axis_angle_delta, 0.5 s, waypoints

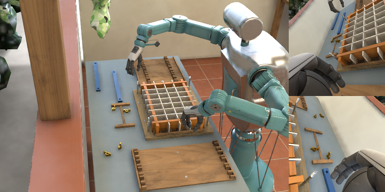R 629 -204 937, -1 2 -100, 76 65 1, 37, tips 15 21 124, 24 73 125, 7 73 125. L 469 348 969, 0 0 -100, -64 77 0, 16, tips 15 -31 124, 23 -62 126, 6 -62 126. Base. Camera 885 1473 1933, -15 -81 -56, -99 17 2

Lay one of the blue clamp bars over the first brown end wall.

right position: 5.5 -4.1 -2.3; rotation: -0.04 -0.01 -1.00 22.3; gripper: 3.7; thumb: 0.0 0.0 0.0; index: 0.0 0.0 0.0; middle: 0.0 0.0 0.0
left position: 0.0 0.0 0.0; gripper: 1.6; thumb: 0.0 0.0 0.0; index: 0.0 0.0 0.0
base: 0.0 0.0 0.0
